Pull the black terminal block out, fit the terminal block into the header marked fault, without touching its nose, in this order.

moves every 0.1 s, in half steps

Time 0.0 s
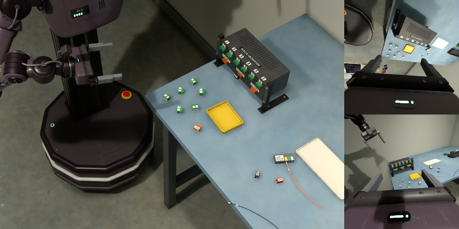C553 R461818541595514529528508404110e350860548 L543810613504591459577471444110e505769706

R498498501 L498498501
B500500506
B500500520
B500500537
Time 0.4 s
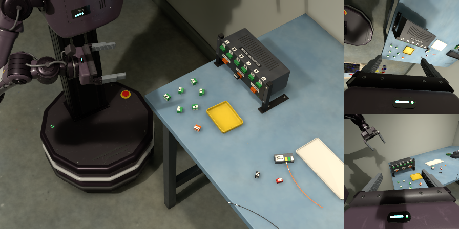C553 R465818543593514533532508406110e352860546 L544810617506591459580471447110e503769708

B500500551
B500500558
B500500557
B500500549
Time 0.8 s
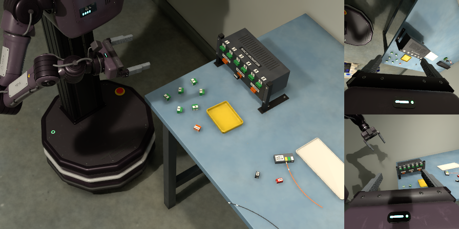C553 R480818553586514549548508413110e368860536 L545810640512591460588471461110e490769721

R496500500 B500500536
B500500519
hold
hold
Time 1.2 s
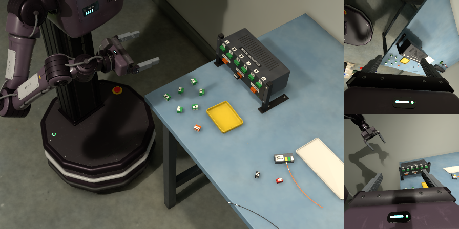C553 R484818556584514553552508415110e375860533 L545810646514591461589471466110e484769726

hold
hold
hold
R508508504498500502460
R524520506496500502460
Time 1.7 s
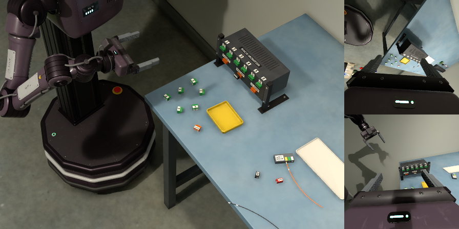C553 R485819556584515553552508415110e375860533 L545810646514591461589471465110e484769726

R544536509494498504460
R562552513492498508500
R572560517492500510460
R574562517490500510460
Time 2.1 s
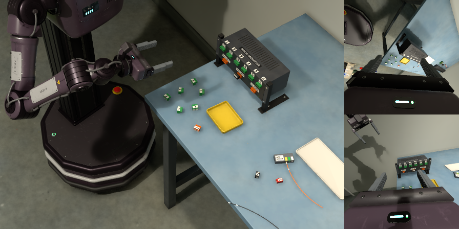C553 R496828558582521553553506415086e384859531 L545810646514591461589471465110e484769726

R574562517490498510460
R574564517490498510500e564502505
R574564517490500508500e564502511
R574562517490500508500e562498509
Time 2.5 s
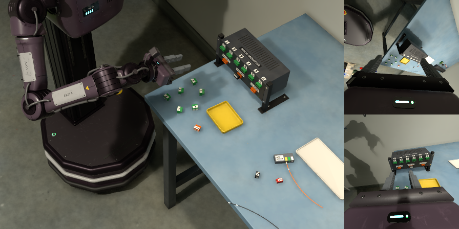C553 R514842562580531552554504416038e398859532 L545810646514591461589471465110e484769726

R574562515490500510500e564492507
R574562515490498510500e564490509
R574562515490498510500e566486513
R574562515490500508500
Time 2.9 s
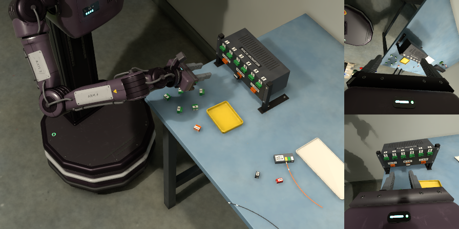C553 R533858566576541551555502417038e412857534 L545810646514591461589471465110e484769726

R570560515490500508500
R564554515492500508500
R546538509494500506500
R526522505494500504500
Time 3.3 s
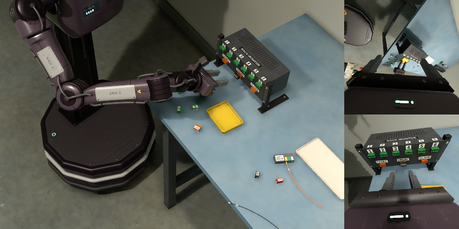C553 R547870568572549549556500417038e424853537 L545810646514591461589471466110e483769726

R512510502
R504502502
R500500502
hold
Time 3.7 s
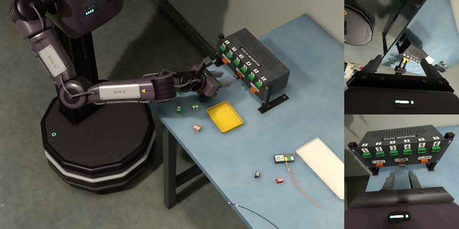C553 R549871569572550548555500417038e426852538 L545810646514591461589471465110e483769726

hold
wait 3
R496496500
R494496500
hold
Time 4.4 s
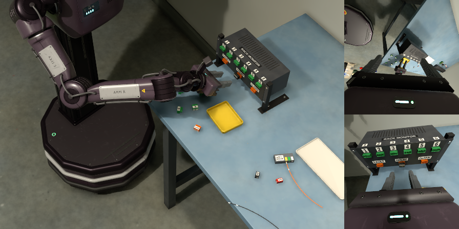C553 R549871569572550548555500417038e426852538 L545810646514591461589471465110e483769726

hold
hold
R508502506
R518508512
R526514515
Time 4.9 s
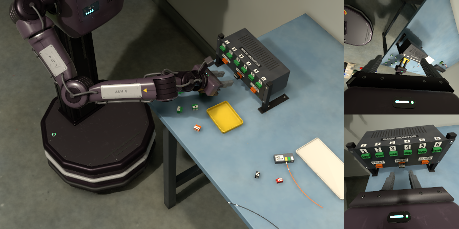C553 R550872570572550548556500417038e428852539 L545810646514591461589471465110e483769726

R528516519502500500500
R522512516
R516506510
R510502508
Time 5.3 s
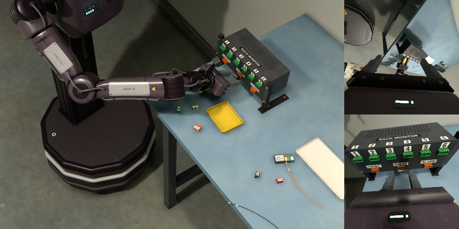C553 R557875573572550548556500417038e433850542 L545810646514591461589471465110e483769726

R508502508
hold
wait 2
R496498500500500500461
hold
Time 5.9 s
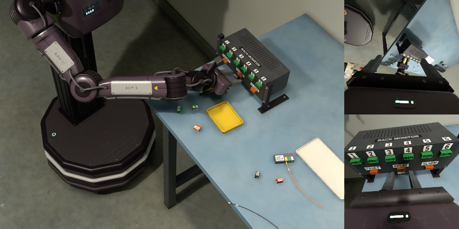C553 R558876574572550548556500417038e434850543 L545810646514591461589471465110e483769726

hold
hold
hold
R498498500
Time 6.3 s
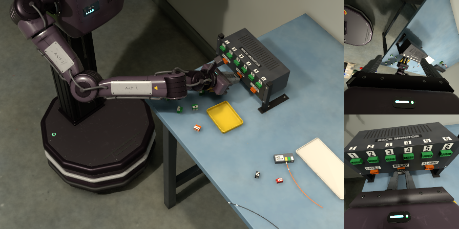C553 R558876574572550548556500417019e434850543 L545810646514591461589471465110e483769726

hold
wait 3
R492498496
R488498494
R484498490
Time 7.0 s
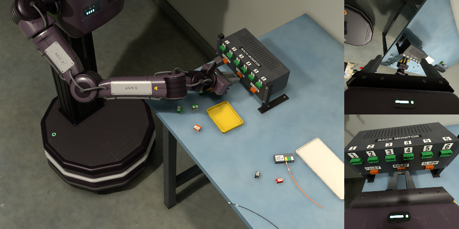C553 R558876574572550548556500417019e433850543 L546810646514591461589471466110e483769726

R478498488
R474498484
R474498484
R476498484
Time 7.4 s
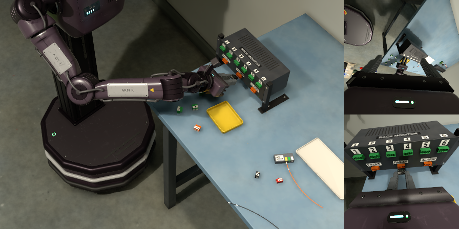C553 R555876572572550548555500417019e431851541 L545810646514591461589471465110e483769726

hold
R498498500
Re506502508
R498498502
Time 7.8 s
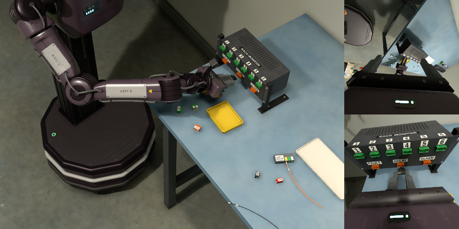C553 R554876572572550548556501417019e430851541 L545810646514591461589471465110e483769726

hold
R494498500
R488498512
R479498528
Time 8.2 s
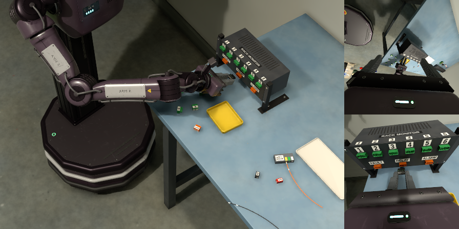C553 R553876574572550548556500417019e429852541 L545810646514591461589471465110e483769726

R467498549
R457498563
R459498559
R469500547
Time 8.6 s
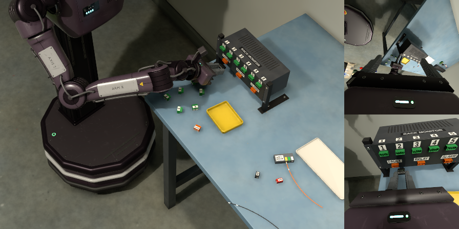C553 R545876586572550548555500417019e423859543 L545810646514591461589471465110e483769726

R485500532
R498498518
R504498510
R504498504
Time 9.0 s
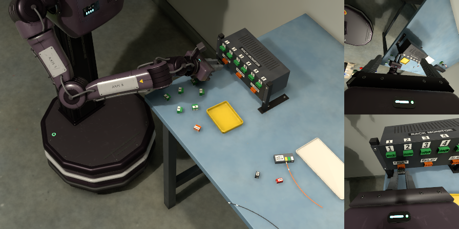C553 R545876589572550548556501417019e423860544 L545810646514591461589471465110e484769726

R502498502
R500498502
hold
R500498500
R500498502
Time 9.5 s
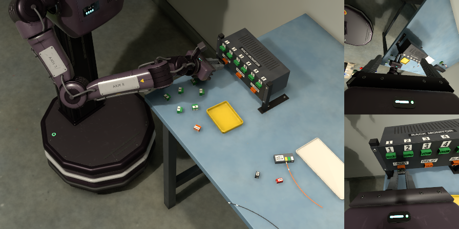C553 R545876590572550548556500417019e424860545 L545810646514591461589471465110e484769726

R500498502
R500498502
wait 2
R500498504
R502498504
R506498506
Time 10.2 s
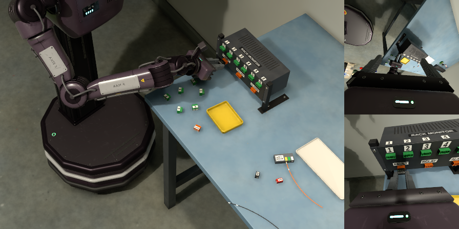C553 R546876590572550548556501417019e424860545 L545810646514591461589471465110e484769726

R510498510
R514498512e514500514
R516498514
R516498514502500498500
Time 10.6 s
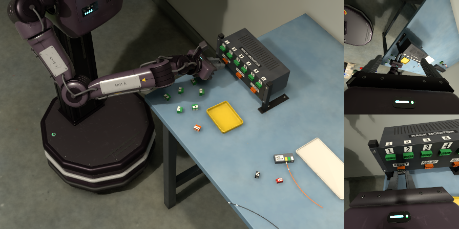C553 R546876590571551548556500417019e425859546 L544810646514591461589471465110e484769726

R518498514
hold
hold
R506498506
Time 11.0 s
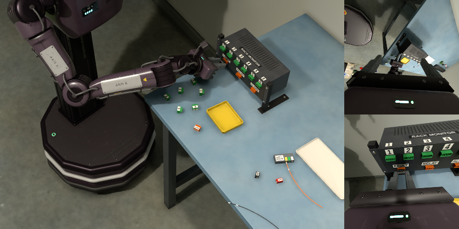C553 R547876591571550549556501417019e426859546 L545810646514591461589471465110e484769726

R500498502
R496498500
R494498498
hold
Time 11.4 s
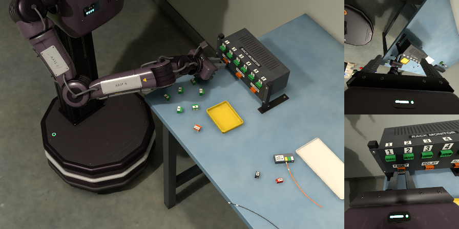C553 R547876591572550549556501417019e425860546 L546810646514591461589471466110e484769726

hold
R494498500500500500519
hold
hold
hold
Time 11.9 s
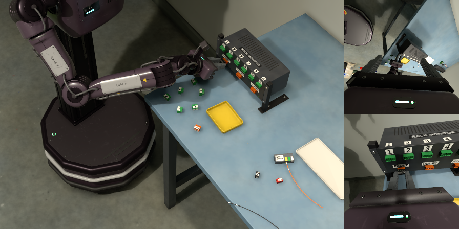C553 R547876591572550549556500417019e425860546 L545810646514591461589471466110e484769726

hold
hold
hold
hold
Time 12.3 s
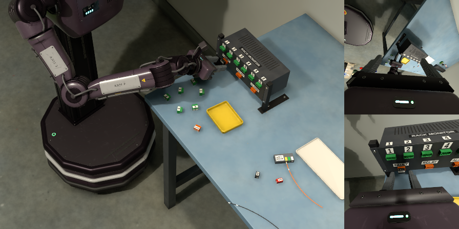C553 R546876591572550549556501417038e425860546 L545810646514591461589471465110e483769726

R492494496
R480490488
R466478479
R455460471
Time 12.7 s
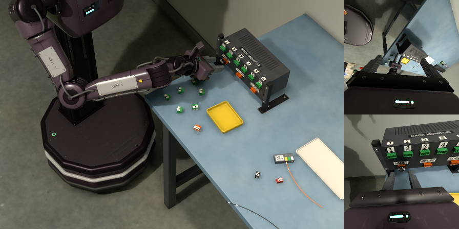C553 R543874588572550549556501417038e422860543 L545810646514591461589471465110e484769726

R447446467
R443438463e473494473
R451442467
R466458479
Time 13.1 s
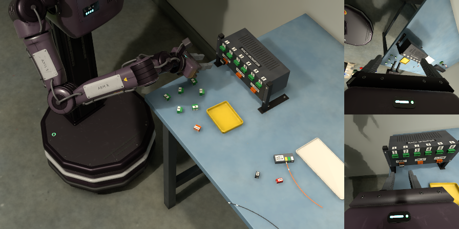C553 R533863581572550548556500417038e415859537 L545810646514591461589471465110e484769726

R480476488
R490490496
hold
hold
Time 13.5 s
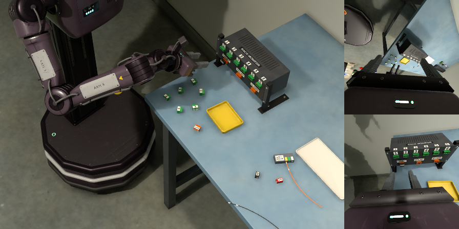C553 R529858579572550549556500417038e414858536 L545810646514591461589471465110e484769726

hold
R498498500
hold
hold
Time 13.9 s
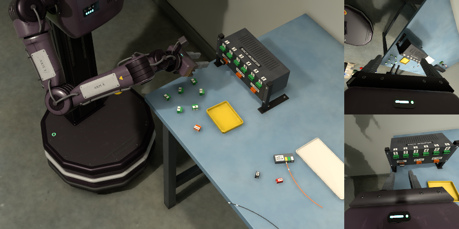C553 R529858579572550549556501417038e414858536 L545810646514591461589471465110e484769726

hold
hold
hold
hold
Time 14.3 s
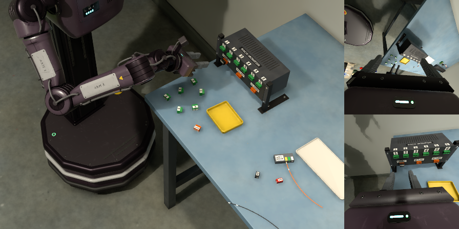C553 R529858579572550549556501417038e414858536 L545810646514591461589471465110e484769726

done
